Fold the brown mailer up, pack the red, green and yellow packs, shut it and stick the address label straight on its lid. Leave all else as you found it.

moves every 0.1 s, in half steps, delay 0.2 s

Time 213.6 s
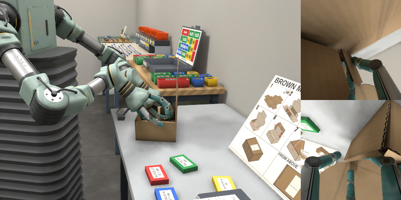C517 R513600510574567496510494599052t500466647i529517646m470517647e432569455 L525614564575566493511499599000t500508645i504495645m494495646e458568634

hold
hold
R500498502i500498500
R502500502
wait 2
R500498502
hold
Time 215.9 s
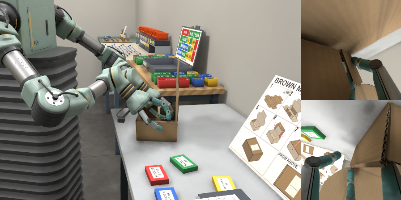C517 R513603507573567486524494597052t500466647i529519646m470517647e431572458 L525614565575566493511499599000t500508645i504495645m494495646e458568634

R500516498498502500500i503494500e502500500
R500514498i502494500
Ri502494500
hold
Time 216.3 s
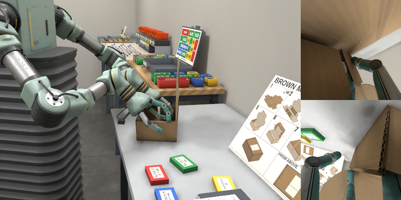C517 R513605507573567485525494597054t500466647i530518646m469517647e431573459 L525614565575566493511499599000t500508645i504495645m494495646e458568634

Rm504499500
hold
Rm505499500
Ri501494501
Rm506499500
hold
R499508496i500494500m507498500
R499510496498502502500i500494499m507498499
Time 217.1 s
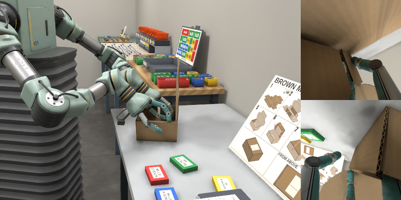C517 R513605507574566485525494597054t500466647i530517647m468518647e431573458 L525614565575566493511499599000t500508645i504495645m494495646e458568634

R499514496498504502500m508498499
R499516496498506502500i499494499
R499518496m509498498
R499520496497506504500
R501522494497506504500i500495499m511497498
R501524494497506504500
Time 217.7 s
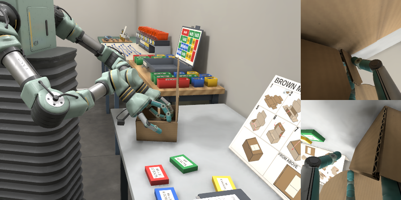C517 R513605507574565484528493596054t500466647i529516647m467518647e431574460 L525614565575566493511499599000t500508645i504495645m494495646e458568634

R501524494497506506500m513496498
Ri501496500m514496498
Rm515495498
Ri501497500m517494498
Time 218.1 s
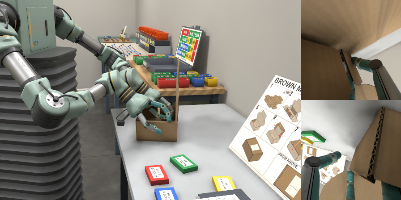C517 R513606507574565482530493595055t500466647i529516646m465519647e431575461 L525614565575566493511499599000t500508645i504495645m494495646e458568634

Ri501497500m518493497
Rm519493497
Rm520492497
Ri501498500m521491496
Rm522491496
Ri501498500
Rm523490495
